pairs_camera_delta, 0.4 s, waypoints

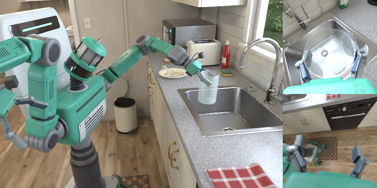R -278 85 627, 69 56 45, -9 69 -72, 116. L 349 -69 1181, 78 62 -8, -40 40 -83, 97. Base. Camera 1525, -4 -91 -42

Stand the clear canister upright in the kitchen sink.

R: position x=+0 y=+0 z=+0 | L: position x=+112 y=+119 z=+3 rotation rx=-0.4 ry=+0.0 rz=-0.6 grip=-10 | base forward=+0 left=+0 turn_left=+0.0
